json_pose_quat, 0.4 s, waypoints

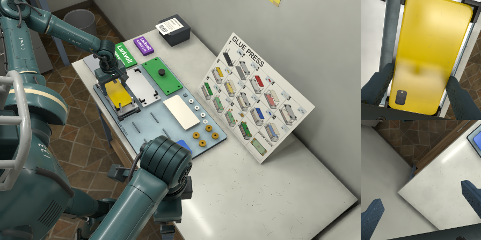R 404 -102 437, 0 0 -100, 0 100 0, 110. L 221 519 62, 0 0 -100, -87 -50 0, 73. Base. Camera 393 -297 1054, 7 54 -84, 100 -8 4
{"right": {"position": [0.404, -0.102, 0.437], "rotation": [0.000, 0.001, 1.000, 0.000], "gripper": 0.110}, "left": {"position": [0.221, 0.519, 0.062], "rotation": [0.001, 0.865, -0.502, 0.000], "gripper": 0.073}, "base": [0.000, 0.000, 0.000]}

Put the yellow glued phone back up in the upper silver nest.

{"left": {"position": [0.221, 0.519, 0.061], "rotation": [0.001, 0.866, -0.501, 0.000], "gripper": 0.088}}
